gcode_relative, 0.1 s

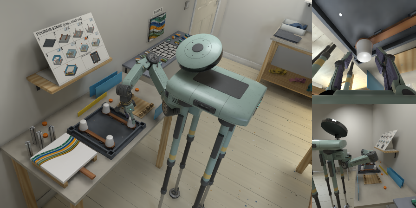R 436 142 908, -14 -22 -97, 86 -51 -1, 63. Base. Camera -291 1235 2085, 36 -70 -62, -84 -53 11

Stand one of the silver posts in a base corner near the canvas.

G91 G1 X2.3 Y1.6 Z10.9 A0.3 B-0.4 C0.0 S42.5
